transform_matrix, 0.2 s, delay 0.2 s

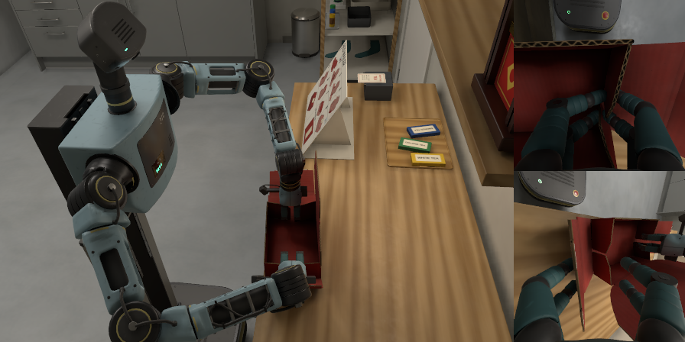R 467 -172 112, -6 64 -77, -8 77 64, 58, tips 19 -37 131, 19 37 131, -19 37 131, -19 -38 131. L 435 102 32, 1 0 -100, -7 100 0, 0, tips 18 17 133, 19 3 120, -19 -3 127, -19 11 130. Base. Camera 549 -808 1033, -17 73 -66, 98 16 -8
right matrix: -0.995 -0.076 -0.064 0.467 -0.100 0.766 0.635 -0.172 0.001 0.639 -0.769 0.112; gripper: 0.058; thumb: 0.019 -0.037 0.131; index: 0.019 0.037 0.131; middle: -0.019 0.037 0.131; ring: -0.019 -0.038 0.131
left matrix: -0.998 -0.067 0.005 0.435 -0.067 0.998 0.003 0.102 -0.006 0.003 -1.000 0.032; gripper: 0.000; thumb: 0.018 0.017 0.133; index: 0.019 0.003 0.120; middle: -0.019 -0.003 0.127; ring: -0.019 0.011 0.130
base: 0.000 0.000 0.000

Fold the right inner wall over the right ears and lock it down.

right matrix: -0.995 -0.081 -0.056 0.459 -0.099 0.837 0.538 -0.102 0.004 0.541 -0.841 0.150; thumb: 0.018 -0.037 0.131
left matrix: -0.996 -0.067 0.063 0.435 -0.067 0.998 0.006 0.103 -0.063 0.002 -0.998 0.032; thumb: 0.018 0.009 0.131; index: 0.019 0.014 0.111; middle: -0.019 0.012 0.119; ring: -0.019 -0.005 0.124
